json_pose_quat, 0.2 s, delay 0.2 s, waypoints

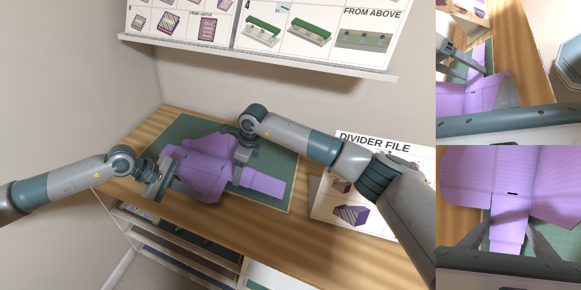R 632 20 43, 2 7 -100, 97 -24 1, 87. L 488 143 77, 15 -72 -67, -88 21 -42, 0. Base. Head 10 43. Camera 137 17 650, 71 13 -69, 18 -98 0
{"right": {"position": [0.632, 0.020, 0.043], "rotation": [0.021, -0.787, -0.616, -0.031], "gripper": 0.087}, "left": {"position": [0.488, 0.143, 0.077], "rotation": [0.150, 0.504, -0.763, 0.375], "gripper": 0.000}, "base": [0.000, 0.000, 0.000], "head": [0.180, 0.754]}

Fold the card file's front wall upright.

{"right": {"position": [0.632, 0.020, 0.049], "rotation": [0.029, -0.787, -0.615, -0.039], "gripper": 0.075}, "left": {"position": [0.483, 0.142, 0.037], "rotation": [0.168, 0.513, -0.762, 0.358]}}
